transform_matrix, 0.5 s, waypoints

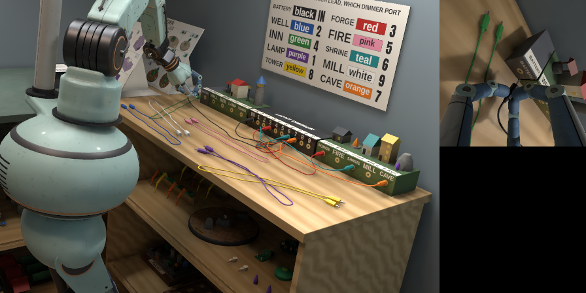R 553 455 48, 70 -3 -71, 33 -87 36, 8, tips 0 -14 133, 7 4 129, -10 8 133. Base. Camera -437 -1158 539, 54 77 -34, 84 -54 11
matrix: 0.633 0.333 0.699 0.553 0.491 -0.871 -0.030 0.455 0.599 0.362 -0.714 0.048; gripper: 0.008; thumb: 0.000 -0.014 0.133; index: 0.007 0.004 0.129; middle: -0.010 0.008 0.133
base: 0.000 0.000 0.000

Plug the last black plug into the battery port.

matrix: 0.632 0.333 0.700 0.567 0.491 -0.871 -0.029 0.456 0.600 0.362 -0.714 0.033; gripper: 0.000; thumb: 0.000 -0.011 0.131; index: 0.008 0.005 0.131; middle: -0.008 0.003 0.129
